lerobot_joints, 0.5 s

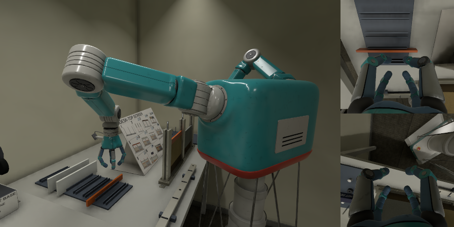R joints 125 44 -138 121 -69 34 152, 381 -197 148, 0 0 -100, -16 99 0, 49, tips 0 -31 123, 32 0 123, 0 31 123, -31 0 123. L joints 87 102 -112 121 -89 57 24, 323 470 116, -1 -1 -100, 99 -14 -1, 38, tips 0 25 123, 25 0 123, 0 -26 123, -26 0 123. Torso joints 399. Base. Camera -404 637 477, 84 -51 -19, -51 -86 3
{"right_j1.pos": 125.2, "right_j2.pos": 44.5, "right_j3.pos": -137.5, "right_j4.pos": 120.6, "right_j5.pos": -69.3, "right_j6.pos": 34.1, "right_j7.pos": 152.2, "right_grip.pos": 39, "right_thumb_x.pos": 0.0, "right_thumb_y.pos": -31.5, "right_thumb_z.pos": 123.3, "right_index_x.pos": 31.7, "right_index_y.pos": 0.0, "right_index_z.pos": 123.1, "right_middle_x.pos": 0.0, "right_middle_y.pos": 31.4, "right_middle_z.pos": 123.0, "right_ring_x.pos": -31.2, "right_ring_y.pos": 0.0, "right_ring_z.pos": 122.9, "left_j1.pos": 86.5, "left_j2.pos": 101.9, "left_j3.pos": -112.2, "left_j4.pos": 120.7, "left_j5.pos": -89.0, "left_j6.pos": 56.8, "left_j7.pos": 24.1, "left_grip.pos": 30, "left_thumb_x.pos": 0.0, "left_thumb_y.pos": 25.4, "left_thumb_z.pos": 123.2, "left_index_x.pos": 25.2, "left_index_y.pos": 0.0, "left_index_z.pos": 122.7, "left_middle_x.pos": 0.0, "left_middle_y.pos": -25.9, "left_middle_z.pos": 122.9, "left_ring_x.pos": -25.6, "left_ring_y.pos": 0.0, "left_ring_z.pos": 123.0, "t1.pos": 399.3, "forward.pos": 0.0, "left.pos": 0.0, "turn_left.pos": 0.0}

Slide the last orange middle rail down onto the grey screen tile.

{"right_j1.pos": 125.2, "right_j2.pos": 44.5, "right_j3.pos": -137.5, "right_j4.pos": 120.6, "right_j5.pos": -69.3, "right_j6.pos": 34.1, "right_j7.pos": 152.2, "right_grip.pos": 39, "right_thumb_x.pos": 0.0, "right_thumb_y.pos": -31.8, "right_thumb_z.pos": 123.2, "right_index_x.pos": 31.8, "right_index_y.pos": 0.0, "right_index_z.pos": 123.1, "right_middle_x.pos": 0.0, "right_middle_y.pos": 31.5, "right_middle_z.pos": 122.9, "right_ring_x.pos": -31.3, "right_ring_y.pos": 0.0, "right_ring_z.pos": 122.8, "left_j1.pos": 81.1, "left_j2.pos": 102.6, "left_j3.pos": -114.6, "left_j4.pos": 117.8, "left_j5.pos": -91.2, "left_j6.pos": 50.2, "left_j7.pos": 20.1, "left_grip.pos": 30, "left_thumb_x.pos": 0.0, "left_thumb_y.pos": 25.5, "left_thumb_z.pos": 123.2, "left_index_x.pos": 25.3, "left_index_y.pos": 0.0, "left_index_z.pos": 122.7, "left_middle_x.pos": 0.0, "left_middle_y.pos": -26.0, "left_middle_z.pos": 122.8, "left_ring_x.pos": -25.9, "left_ring_y.pos": 0.0, "left_ring_z.pos": 122.9, "t1.pos": 399.3, "forward.pos": 0.0, "left.pos": 0.0, "turn_left.pos": 0.0}
